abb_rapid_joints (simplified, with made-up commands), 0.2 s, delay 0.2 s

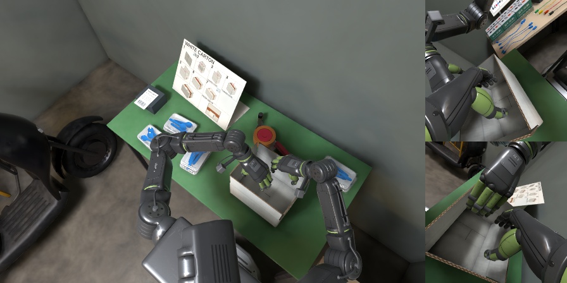R joints 64 19 -50 89 82 -86 -31, 481 0 239, 0 1 -100, 1 100 1, 72, tips 15 3 124, 21 90 126, 4 90 125, -12 91 121, -28 92 108. L joints 63 42 -55 114 93 -79 -26, 393 79 237, 0 0 -100, 1 100 0, 71, tips 15 -3 125, 21 -90 125, 4 -90 125, -12 -91 121, -28 -93 108. Torso joints 451. Base. Camera 47 -91 1311, 32 34 -89, 63 -77 -7
T_ROB_R: MoveAbsJ [64.1,19.0,-49.7,88.6,82.0,-86.0,-31.4], v10, fine, tool0;
T_ROB_R: g_MoveTo 71.6;
T_ROB_R: Set_thumb [15.0,3.3,124.3];
T_ROB_R: Set_index [21.0,89.8,125.6];
T_ROB_R: Set_middle [4.5,89.9,125.4];
T_ROB_R: Set_ring [-12.3,90.6,121.4];
T_ROB_R: Set_little [-27.8,92.5,108.1];
T_ROB_L: MoveAbsJ [62.7,41.6,-54.7,113.7,93.4,-79.2,-25.6], v10, fine, tool0;
T_ROB_L: g_MoveTo 71.4;
T_ROB_L: Set_thumb [15.3,-3.5,124.5];
T_ROB_L: Set_index [20.9,-90.0,125.2];
T_ROB_L: Set_middle [4.0,-89.8,125.3];
T_ROB_L: Set_ring [-12.3,-90.8,121.4];
T_ROB_L: Set_little [-27.6,-92.6,108.0];
Set_torso [450.8];
Set_base [0.0,0.0,0.0];

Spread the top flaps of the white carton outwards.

T_ROB_R: MoveAbsJ [63.3,17.6,-50.3,82.6,80.6,-83.7,-37.1], v150, fine, tool0;
T_ROB_R: g_MoveTo 71.4;
T_ROB_R: Set_thumb [15.0,3.7,124.8];
T_ROB_R: Set_index [21.1,90.0,125.6];
T_ROB_R: Set_middle [4.4,89.7,125.4];
T_ROB_R: Set_ring [-12.3,90.4,121.4];
T_ROB_R: Set_little [-27.8,93.2,107.6];
T_ROB_L: MoveAbsJ [58.4,43.8,-55.7,118.5,90.2,-76.1,-24.5], v100, fine, tool0;
T_ROB_L: g_MoveTo 71.2;
T_ROB_L: Set_thumb [15.1,-4.3,125.0];
T_ROB_L: Set_index [20.9,-90.2,125.1];
T_ROB_L: Set_middle [3.9,-89.6,125.3];
T_ROB_L: Set_ring [-12.4,-90.6,121.4];
T_ROB_L: Set_little [-27.5,-92.6,108.4];
Set_base [0.1,0.0,0.0];
